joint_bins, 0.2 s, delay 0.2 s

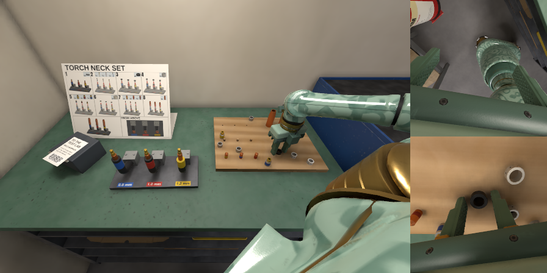R joints 107 105 -117 111 105 -86 58, 299 -542 32, -1 -1 -100, -43 -90 1, 37. L joints 144 65 -109 123 157 -121 98, 383 290 299, 0 0 -100, 0 -100 0, 110. Torso joints 275. Base. Head -40 44. Camera 155 -53 514, 55 -46 -69, -64 -77 0

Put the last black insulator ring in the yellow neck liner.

128 129 133 130 131 122 130 0 128 128 128 128 128 128 128 255 128 128 128 128 128 128
